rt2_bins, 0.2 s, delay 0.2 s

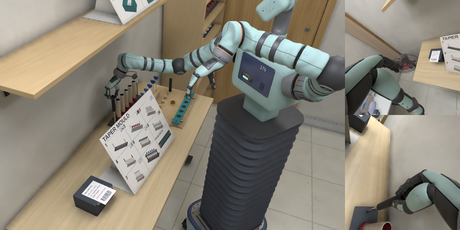R 533 -478 193, 0 0 -100, 99 11 0, 10, tips 13 27 104, 18 49 105, 3 50 105. L 440 113 551, 0 0 -100, -100 0 0, 81, tips 13 10 103, 18 -89 104, 3 -90 105. Base. Camera 949 743 1067, -43 -67 -61, -86 51 5

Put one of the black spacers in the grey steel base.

0 129 128 105 128 128 128 255 128 128 128 128 128 128 128 128 128 128 128 128 128 128 128 0 128 128 128 128 128 128 128 128 128 128 128 128
